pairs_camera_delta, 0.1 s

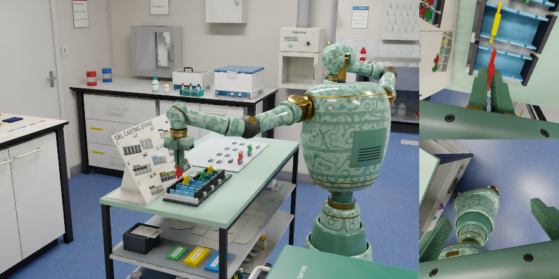R 672 -205 2534, 0 96 28, 92 -11 37, 110. L -119 103 1821, 0 96 29, 91 11 -39, 7. Base. Camera 741, 0 -96 -28

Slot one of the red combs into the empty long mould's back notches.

R: position x=+0 y=+0 z=+0 rotation rx=+0.0 ry=+0.1 rz=+0.0 | L: position x=-6 y=+27 z=-5 rotation rx=-1.0 ry=-0.1 rz=+0.4 grip=-7 | base forward=+0 left=+0 turn_left=+0.0
